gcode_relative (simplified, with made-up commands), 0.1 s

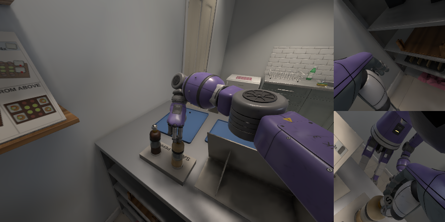R 510 -95 1097, 0 0 -100, -93 37 0, 19, tips 15 29 125, 24 63 126, 6 63 125, -10 40 66. L 303 200 654, 0 -1 -100, -96 -30 0, 96, tips 15 12 123, 21 -106 124, 4 -106 125, -13 -107 122. Base. Head -6 29. Camera 129 -9 1430, 87 -9 -48, -10 -100 0

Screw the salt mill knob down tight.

T1 G91 G1 X0.0 Y0.0 Z0.0 A0.0 B0.0 C-6.5 S2.6
T1 M100 (thumb) 0.3 1.5 -0.4
T1 M100 (index) -0.1 -1.1 -0.6
T1 M100 (middle) 0.0 -1.1 -0.2
